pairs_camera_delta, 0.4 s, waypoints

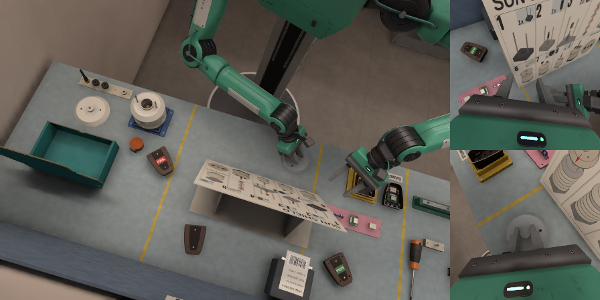R 266 29 1079, 40 62 67, -62 73 -31, 22. L 341 105 881, -53 58 62, -62 -76 18, 50. Base. Camera 1030, 11 -32 -94

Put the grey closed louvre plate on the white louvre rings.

R: position x=-5 y=-16 z=-48 rotation rx=+0.1 ry=-0.4 rz=-0.4 grip=-22 | L: position x=-1 y=+0 z=+1 | base forward=+0 left=+1 turn_left=+0.0
